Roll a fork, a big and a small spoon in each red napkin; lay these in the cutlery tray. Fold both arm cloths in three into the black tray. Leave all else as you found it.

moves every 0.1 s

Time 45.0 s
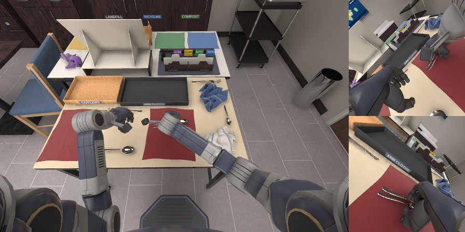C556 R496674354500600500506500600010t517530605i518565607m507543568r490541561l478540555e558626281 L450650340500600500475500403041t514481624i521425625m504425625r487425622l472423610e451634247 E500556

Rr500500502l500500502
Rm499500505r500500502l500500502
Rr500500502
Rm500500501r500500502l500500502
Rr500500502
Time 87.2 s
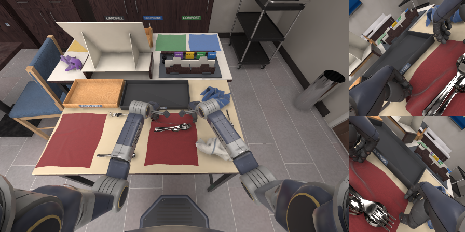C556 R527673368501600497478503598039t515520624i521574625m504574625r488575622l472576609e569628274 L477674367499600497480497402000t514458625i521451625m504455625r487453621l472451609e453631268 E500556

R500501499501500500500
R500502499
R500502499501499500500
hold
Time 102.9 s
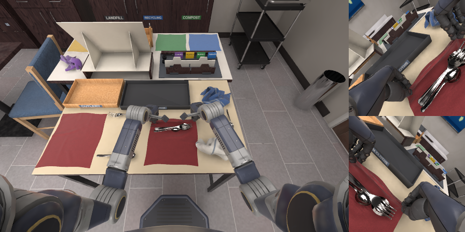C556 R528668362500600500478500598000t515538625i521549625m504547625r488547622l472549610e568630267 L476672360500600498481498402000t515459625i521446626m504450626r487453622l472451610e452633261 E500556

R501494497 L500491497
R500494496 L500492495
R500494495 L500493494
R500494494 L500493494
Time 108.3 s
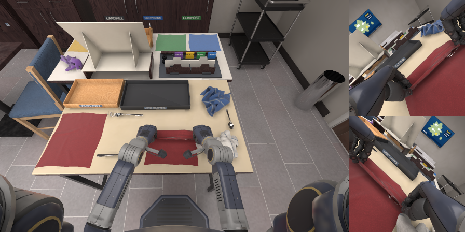C556 R529670334495598521479478595000t515538624i521549625m504547625r488547622l472549610e542628222 L477672335504598522481522404000t515459625i521446626m504450626r487453622l472451610e446630225 E500556

R500502497 L500502498499500500500
hold
hold
hold
R501500498t502514495i500492497m500498499r500501500l500501500 L500499498t501484494i499509496m500504497r500499500l500499500
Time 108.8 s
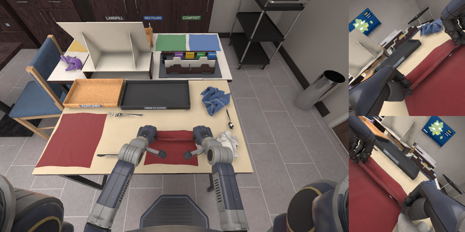C556 R528671334495598521479479595000t515538624i521549625m504547625r488547622l472549610e542628222 L477672335504598521481521404000t515459625i521446626m504450626r487453622l472451610e446630225 E500556

R501500497t501509497i500498498m500502499r500504500l500504500 L500499497t500491496i499506497m500501498r500497500l500497500
R500500496t500495499i500511500m500513500r499518502l500513500 L500499496t500506499i500494499m500490499r500487500l500486500
R500499496t500501500i500506500m500507500r500507500l500508500 L500499496t500503500i500500499m500496500r500493500l500494500
R500498496t501491500i500509498m500513501r500510499l500510500 L500498496t500512500i500491500m500488500r500488500l500487500
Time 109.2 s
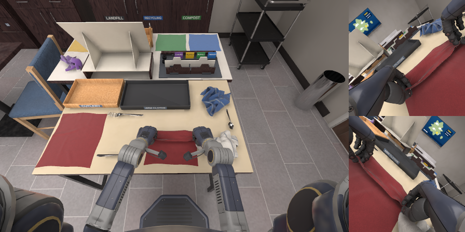C556 R529671333495598520479479595003t515537624i521555625m504556625r487559623l472558610e541627220 L477672334504598521481521404003t515461624i521443625m504444625r487443622l472442610e446630224 E500556

R500497497t500486500i500520498m500514500r501508499l500510500 L501497497t500516500i500487500m500486500r501488500l500487500
R500496498i499519499m500512500r500509499 L501495497t500513500r501488500
R500495498t500493500i500512501r500508500l501508499 L500494498r500493500l501493499
R500496498i500501501l501505499
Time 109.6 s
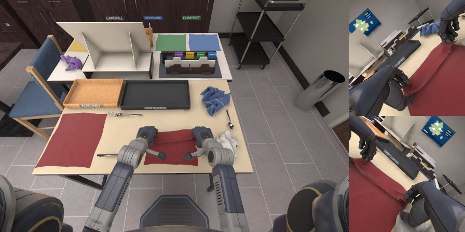C556 R529669332495598520479479595033t515524624i521574624m504570625r488568621l472569609e541627220 L477671333504598521481521404030t515476625i521431625m504430625r488431622l472429609e445630223 E500556

R500498499i500497501
hold
Ri500498500
Ri500499500
L500499499
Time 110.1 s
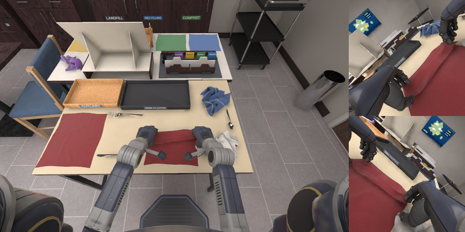C556 R529669332495598520479479595032t515524624i521570625m504570625r488570622l473572609e541627220 L477670333504598521481521404032t515477625i521430625m504430625r487430622l473427609e446630223 E500556

R500498500499500500500 L500497499499500501500
R501495500498500499500 L500495499498500501500
R501493501497500499500 L500493500497500501500
R501491502496500499500 L499491501496500501500
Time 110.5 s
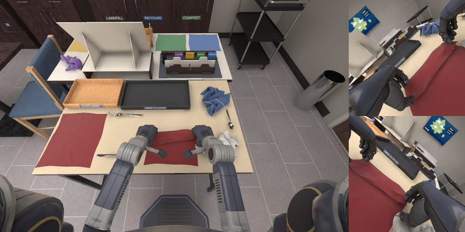C556 R529667332496598517479483596032t515524624i521570625m504570625r488570622l473572609e542627221 L477668333503598517481517403032t515477625i521430625m504430625r487430622l473427609e446630225 E500556

R502490502495500499500 L498489501495500501500
R502489502495500499500t500499500i500501500m500501500r500502500l500502500 L498487501495500501500t500501500i500499500m500499500r500498500l500499500
R502488503494499499500 L497487501494500501500
R503488503493499498500t500497500i500503500m500503500r500503500l500503500 L496488502493500502500t500503500i500497500m500497500r500497500l500497500
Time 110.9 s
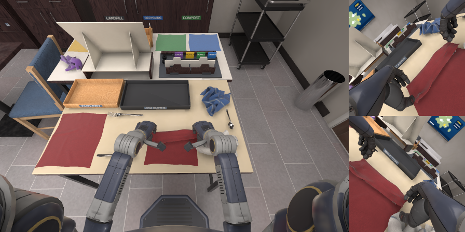C556 R530663333497599510478490597033t515523624i521571625m504571625r488572622l473573609e546630228 L476664333502599510480510402033t515477625i521429625m504429625r487428622l473427609e447632230 E500556

R503488503493500498500 L495488502493500502500
R502489502494500499500t500497500i500502500m500503500r500502500l500503500 L496490501494500501500t500503500i500497500m500498500r500498500l500497500
R502492501496500499500 L497493500496500501500
R501495500498500499500 L498495499497500501500
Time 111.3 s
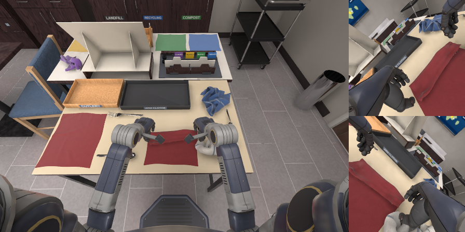C556 R531659334500600501478499597039t515520624i521573625m504574625r488574622l473577609e552633236 L474660334500600501480501402039t515480625i521426625m504426625r487426622l473424609e448633236 E500556

R500498499499500500500
hold
hold
hold
R500499499 B493500500
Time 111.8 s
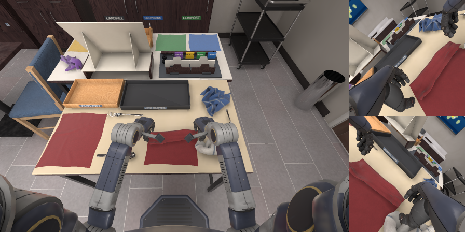C556 R531658334500600500478500598039t515520624i521574625m504574625r488574622l473577609e553633238 L474659334499600500480500402039t515480625i521426625m504426625r487426622l473423609e449633238 E500556

B478501500
B463501500
B456501500
B457501500
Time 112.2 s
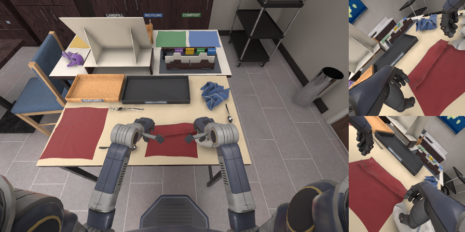C556 R531658332500600499478501597039t515520624i521574625m504574625r488574622l473577609e552633231 L474659332499600499480499402039t515480625i521426625m504426625r487426622l473423609e448633232 E500556

B468501500
B485501500
hold
hold
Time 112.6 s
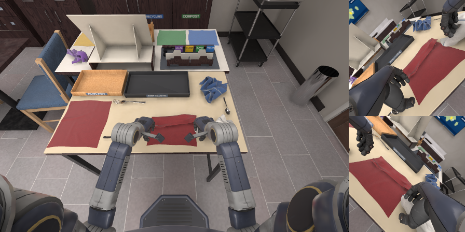C556 R531658336500600500478500598039t515520624i521574625m504574625r488574622l473577609e553633240 L474659335499600500480500402039t515481625i521426625m504426625r487426622l473423609e449633241 E500556

hold
hold
L500497493
hold
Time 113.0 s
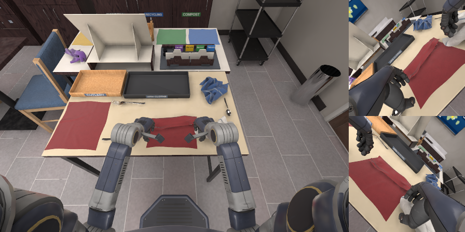C556 R531658334500600500478500597039t515520624i521574625m504574625r488574622l473577609e552633237 L473659333499600500480500402039t515481625i521426625m504426625r487426622l473423609e448633237 E500556

hold
hold
hold
R499501499l500499500 L501501499
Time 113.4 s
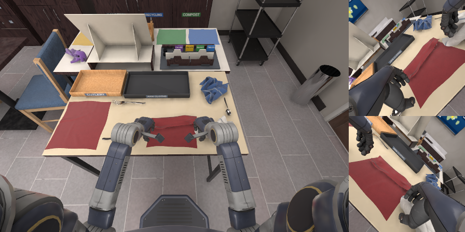C556 R531658334500600500478500598039t515520624i521574625m504574625r488574622l473577609e553633238 L473659334499600500480500402039t515481625i521426625m504426625r487426622l473423609e449633238 E500556

R497503497t500501500r500499500 L501503498t500499500i500501500m500501500r500501500l500501500
R493507496m500499500 L502507498
R491510497t501500500i500501500m500500501l500499500 L502510499t500498500i499500500m501500500l500502500
R490512498t501504500i500498500m500499500r500499500 L503512500t500494499i500502500m500501500
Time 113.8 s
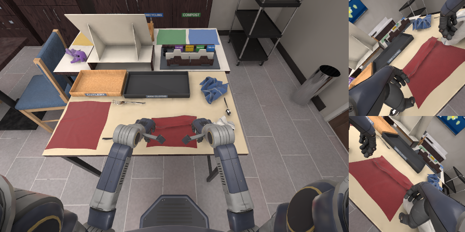C556 R528661334500600500478500597039t515520624i521574625m504574625r488574622l472576609e552633236 L474662334499600500480500402038t515480625i521427625m504427625r487427622l473424609e448633237 E500556

R489514498t500502500m500498500r500499500l500498500 L503513500t500499500i500499500m500499500r500501500
R490513498t500503500i500499500 L503513499t500496499i500502500m500501500
R491512497t500499500i500499500 L503511499500500499500t500502500i500501500
R493511497t500499500 L502510499
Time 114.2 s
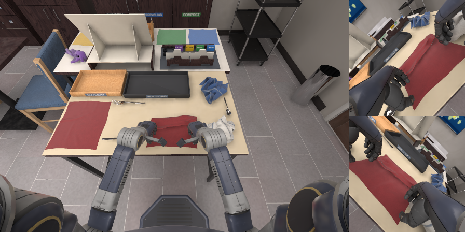C556 R524667333500600500478500597034t515523624i521572625m504572625r488573622l472574609e551632235 L476668334500600499480499402033t515476624i521428625m504428625r487427622l473425609e448633236 E500556

R496510498 L500509500
R498509499 L500508499
R499509499 L500507499
R500508499 L500507499
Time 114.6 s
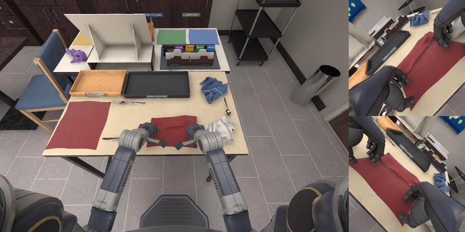C556 R523672333500600500478500597035t515522624i521571625m504572625r488573622l472574609e551632234 L476672334500600499480499402035t515478624i521428625m504428625r487428622l473425609e448633235 E500556

R500507499 L500506499
R500505499 L500504499
R500503499 L500503500
hold
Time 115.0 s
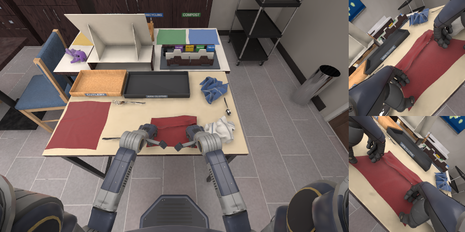C556 R522674333500600500478500597035t515522624i521571625m504572625r488573622l472574609e551632233 L476674334500600499480499402035t515478624i521428625m504428625r487428622l473425609e448633235 E500556

hold
hold
hold
hold
hold
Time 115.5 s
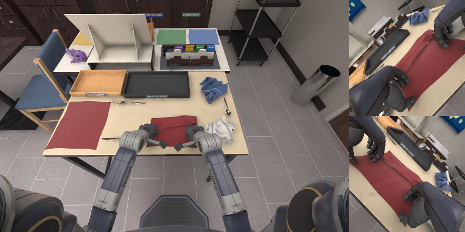C556 R522674333500600500478500597035t515522624i521571625m504572625r488573622l472574609e551632233 L476674334500600499480499402035t515478624i521428625m504428625r487428622l473425609e448633235 E500556

hold
hold
R501500499 L500501499
R501502499 L500502499
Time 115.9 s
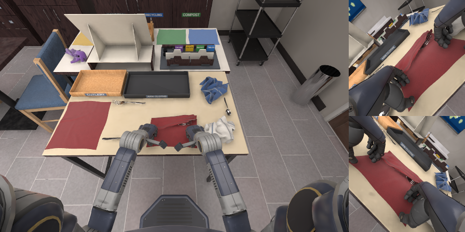C556 R523674333500600500478500597035t515522624i521571625m504572625r488573622l472574609e550632233 L476674334500600500480500402035t515478624i521428625m504428625r487428622l473425609e448633235 E500556

R500503499 L500503498
L500505498
R500503499
R500504499 Lt500499500r500504500l500504500
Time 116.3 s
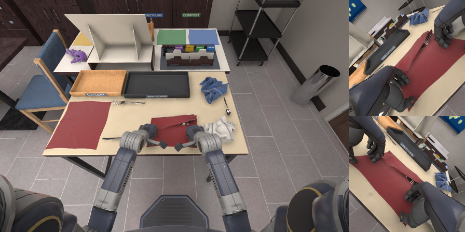C556 R523674333500600500478500597035t515522624i521571625m504572625r488573622l472574609e550632234 L476675335500600500480500402035t515478624i521428625m504428625r487428622l473425609e448633236 E500556

Lt500495500i500502500m500501500r500505500l500506500
Lt501490499i500504500m500502500
Lt501490498i500505499r500502500
Lt501494499m500502500r500503500l500502500
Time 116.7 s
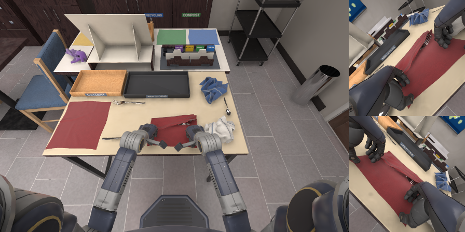C556 R523674333500600500478500597035t515522624i521571625m504572625r488573622l472574609e551632234 L476675335500600500480500402025t516470623i521431625m504430625r487432622l473431609e448633236 E500556

Rt500501501 Lt500500501i500502500m500502500r500503500l500503500
Rt500502501i500499501m500498501r500497500l500497500 Lt500502501
R500503499t500505500i500496500m500495500r500495500l500494500 L500504499t500497500i500503500m500502500r500502500
R500504501t500506500i500495500r500495500 L500505500t500496499i500505499m500503500r500502500l500502500
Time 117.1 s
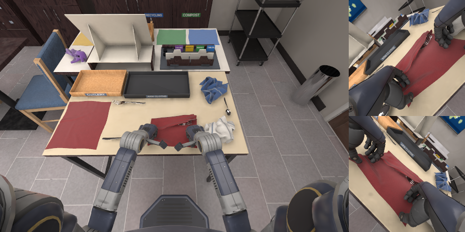C556 R523674333500600500478500598032t515523625i521570626m504570626r488570622l472571609e551632234 L476675335500600500480501402021t516469623i521433625m504432625r487436622l472434609e448633236 E500556

R500503502t500506500i500494500m500494500r500495500l500495500 L500505500
R500503502t500506500i500495500m500495500r500495500l500495500 L500505500t500497499i500504500m500502500r500502500l500502500
R499503502t500506500i500494500m500495500r500495500l500495500 L500505501m500501500
R499503502t500507500i500494500m500495500r500495500l500496500 L500505501t500498500r500502500l500501500
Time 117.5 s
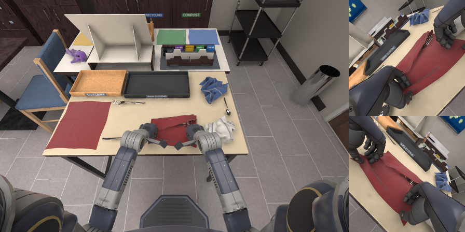C556 R522674334500600500478500598021t515527625i521563626m504563625r488563622l472564609e552633235 L476675336500600501480501402012t516464622i521438624m504436624r487438622l472436609e448633236 E500556

R499503502t500507499i500494500m500495500r500495500l500496500 L500505500t500498500i500501500m500501500l500502500
R499504502t500508499i500494500m500495500r500494500l500496500 L500505500t500498500r500502500
R499504502t500507500i500493500m500495500r500494500l500496500 L500505501t500498500i500500501m500501501l500502500
R499503501t500505500i500494500m500495500r500494500l501496500 L500505501i500500501
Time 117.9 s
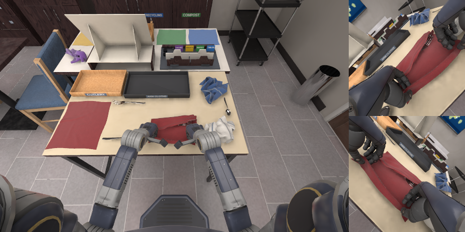C556 R522674335500600500478500598008t515535624i521557626m504557625r488557622l472560609e552633237 L476675337500600500480500402008t516462622i521441623m504438623r487440622l472438609e448633238 E500556

R499504501t500505500i500493499m500495500r500494500l501496500 L500505501i500500501m500500501r500501500l500501500
R500504501t500506500i500493499m500494500r500494500l500496500 L500505501t500498500m500500501r500502500l500502500
R500504502t500506500i500494499m500494500r500494500l500496500 L500505501i500499501m500500501r500502500
R499504503t500508500m500495500l500496500 L500505501t500498500m500500501r500502500l500502500
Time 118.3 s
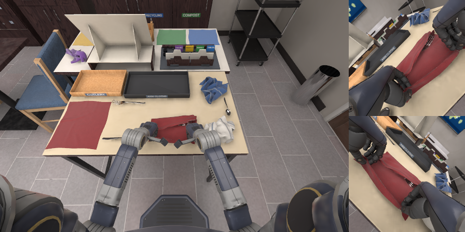C556 R522674336500600500478500597000t515539626i521549625m504550626r487549622l472554609e553633238 L476675338500600500480500402003t516460622i521444623m504441624r487442622l472440609e448633239 E500556

R499504503t500508499l500495500 L500506502t500498500i500499501m500500501r500502500
Rt501509497i500497499m500498499 L500506502i500500501m500500501l500502500
R500504502t502514495i499493497m500496498 L500506502t500498500m500500501r500502500
R499504503t502515495i499492497 L500506501t500497499l500502500
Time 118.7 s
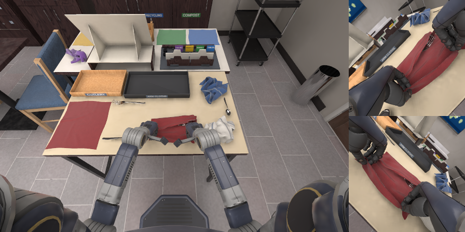C556 R522674337500600500478500598000t514542625i522549625m504547626r487547622l472549609e554633239 L477675339500600500480500402001t516460622i521446624m504443624r487444622l472442609e449633240 E500556

R499503504 L500506501i500499500m500500501r500502500
R499503503 L500505502t500496499i500499500
R499504502
hold
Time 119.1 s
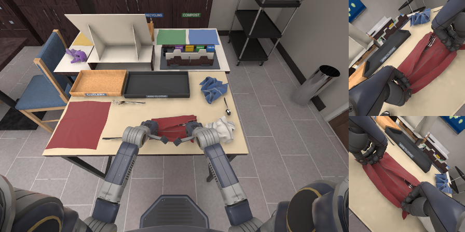C556 R521674338500600500478500598000t513543625i522548625m503547625r487547622l472549609e555633241 L477675340500600500480500402000t516459622i521445624m504444624r487446622l472443609e449633241 E500556

Li500501500m500499500l501501500
hold
R500504500
hold
Rt503514495i498492497 Lt500496499
R500501500t503517494i498491496m501496498 L500503499t501493497i500503499m500501500
R500497501 L500499500500500500500
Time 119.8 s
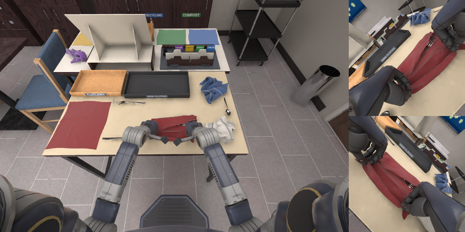C556 R522674338500600500478500598000t513544625i521548625m504547626r487547622l472549609e555633241 L477675340500600500480500402000t516458622i521445624m504444624r487446622l473444609e449633241 E500556

R500494501501500500500 L499496500
R500492501 L499493500
R500491500 L499491499t501494498
R500491500 L500490499
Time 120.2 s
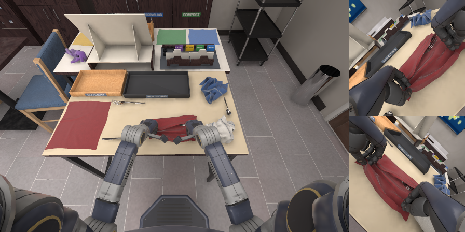C556 R522671338500600501478499598000t513543625i521548625m504547626r487547622l472549609e556633241 L476672340500600500480500402000t516458622i521444624m504444624r487446622l473444609e449633240 E500556

R500492500 L500491501
R501492501 L500492502500500501500m500501500r500501500
R501492503499501500500 L499492503t501494498
R500492505t502501499i500502500m500503499r500504500l500502500 L500492504
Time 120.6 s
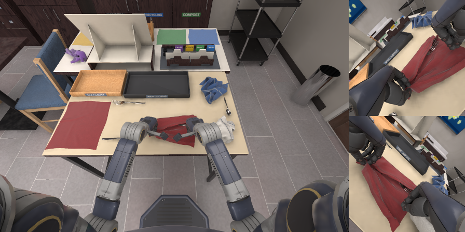C556 R522667340500600500479500598000t513543625i521548625m504547626r487547622l472549609e557634243 L476668341500600500480500402000t516457622i521444624m504445624r487447622l473444609e449634242 E500556

R500492506499500500500t502500499i500503500l500504500 L500493505499500500500i500505499
R500493506 L500494505498500500500
R501493506499500499500m500501500 L500493506t501493498l500501500
R500493506498500499500t502504499 L500493506499500500500m500501500
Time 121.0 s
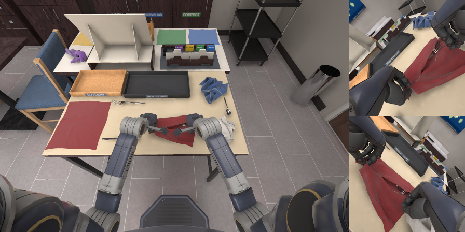C556 R522664343501600498478502598000t512541625i521548625m504551625r487551622l472553609e561634249 L476665344500600498480498402000t516457622i521444625m504445624r487447622l473445609e450634246 E500556

R500493507m500499500 L500494506499500501500r500501500
R501493507499500500500 L500494506499500501500t501493497i499506498m500502500l500501500
R501493506499500500500t502503499 L500494505499500500500t501492497
R500494505499500500500i501503501 L500494505499500500500r500501500
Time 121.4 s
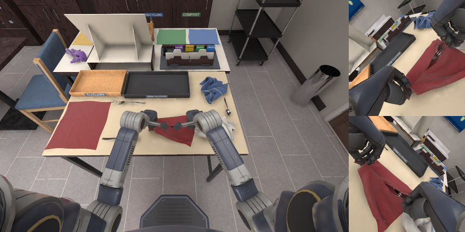C556 R522662346501600496479504598000t512541625i521548625m504550625r487551622l472553609e564633256 L476663346499600496480496402000t516457622i521444625m504446624r487448622l473446609e451634251 E500556

R500495504499500500500 L500495504499500500500
R500497502 L500497502l500501500
R500498500
R500499499 L500499499
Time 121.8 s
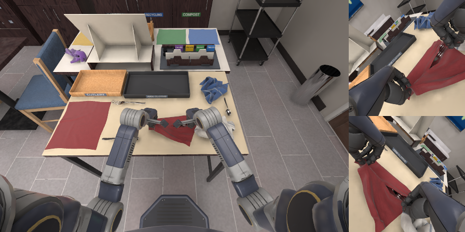C556 R522661347501600495478505598000t513541624i522549625m504550625r487551622l472553609e565632259 L476662347499600495480495402000t515457622i521444625m504446624r487448622l473447609e451634253 E500556

Ri500502500 L500499499
hold
hold
hold
hold
hold
Rt501502499
hold
hold
Rt502504499
hold
hold
hold
Ri501503501
Rt501503499
hold
Rt501503499
Ri500502500
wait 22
R500500498
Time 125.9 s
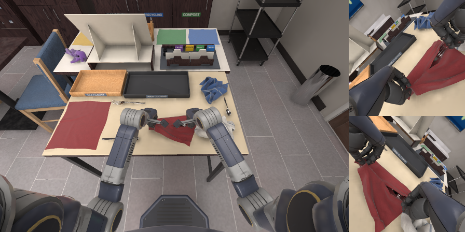C556 R522661347501600496478505598000t513541624i522548625m504550625r487551622l472553609e565632259 L476662347499600496480495402000t515457622i521444625m504446624r487448622l473447609e451634253 E500556

R499501496i501504501
R498503493t501500499i502506501m500501500r500502500l500502500
R497504491501500500500t501498500i502510502m500503500r500503500l500503500
R497505490t501490500i501510500m500512501r500511500l500509500
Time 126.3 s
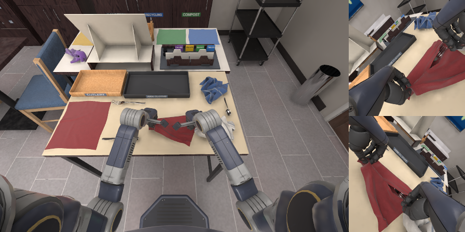C556 R521662345501600496479504598000t513540624i522549625m504551625r488552622l472554609e563633256 L476662347499600496480495402000t515457622i521444625m504446624r487448622l473447609e451634253 E500556

R497506488501499500500t501496500i500508500m500505500r500504500l500504500
R498506489t501490500i500511499m501510500r500509499l500508500
R498505489501500501500t501497500i499506500m501503499r500503500l501504500
R498505491t500492500i499509500m500508500r500508500l500509500
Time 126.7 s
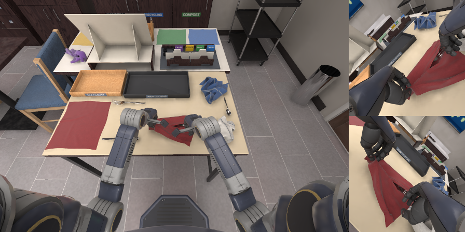C556 R520664340500600498478503597017t514531624i522563626m504562625r487562621l472563609e560634249 L476662348499600496480495402000t515457622i521444625m504446624r487448622l473447609e451634253 E500556

R497506491501500500500t500496500i499504500m500504500r500504500l500505500
R498506492t500494500i500506500m500506500r500507500l500507500
R498505493i500503500r500504500l500503500
R499506494t501495501i499504500m500505500r500506500l500505500
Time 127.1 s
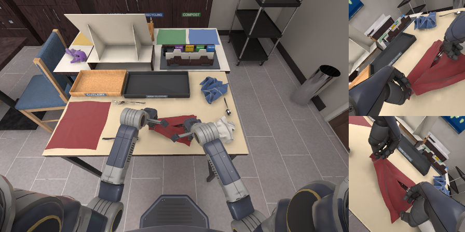C556 R519667337500600498478502597027t514526624i522568626m504567625r487568622l472570609e558634244 L476662348499600496480495402000t515457622i521444625m504446624r487448622l473447609e451634253 E500556

R499506494m500504500
R499506495t501497500i500503499m500504500r500503500l500504500
R499506496i500502500m500502500
R500507497r500501500
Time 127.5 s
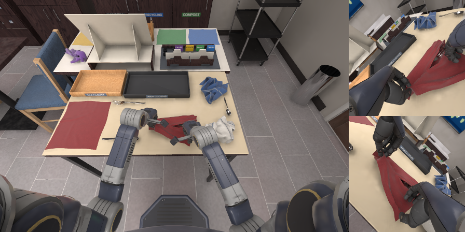C556 R519670335500600498478502597036t515521624i521572625m504573625r487573622l472575609e556633241 L476662348499600496480495402000t515457622i521444625m504446624r487448622l473447609e451634253 E500556

R500508498
R500507499
R500506499
R500505499
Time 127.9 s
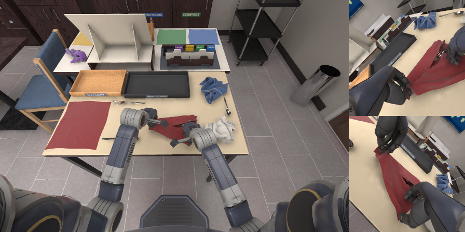C556 R519673335500600498478502597037t515521624i521573626m504573625r487573622l472576609e555633240 L476662348499600496480495402000t515457622i521444625m504446624r487448622l473447609e451634253 E500556

R500503499
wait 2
R500501499
R500502499
hold
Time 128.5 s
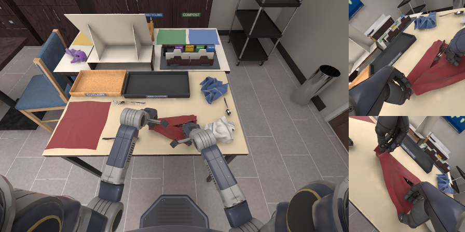C556 R519674335500600499478501597037t515521624i521572626m504573625r487573622l472576609e555633239 L476662348499600496480495402000t515457622i521444625m504446624r487448622l473447609e451634253 E500556

R501503499
Ri500501499
R501503498
Ri500501500
R500503498
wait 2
Rt500504501i500497501m500496501r500495500l501494500
